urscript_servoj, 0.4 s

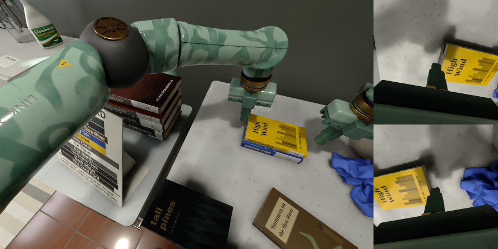R joints 68 60 -42 109 125 -129 99, 514 -330 822, 3 10 -99, -22 -97 -10, 0. L joints 116 -13 -107 54 138 -89 77, 568 -121 825, -2 -10 -100, -22 -97 10, 0. Torso joints 165. Base. Head 9 52. Camera 224 11 1189, 61 9 -78, 15 -99 0
servoj([1.1847, 1.0461, -0.7259, 1.9092, 2.1881, -2.2482, 1.7285]) # right
rq_move(255) # right
servoj([2.0204, -0.2261, -1.8726, 0.9477, 2.4021, -1.5562, 1.3468]) # left
rq_move(255) # left
set_torso([0.165])
set_base([0.000, 0.000, 0.0000])
set_head([0.1500, 0.9002])

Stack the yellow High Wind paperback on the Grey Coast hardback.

servoj([1.1891, 1.0303, -0.7345, 1.9035, 2.1783, -2.2484, 1.7354]) # right
servoj([2.0112, -0.2424, -1.8734, 0.9295, 2.3980, -1.5549, 1.3459]) # left
set_base([0.000, 0.000, 0.0004])
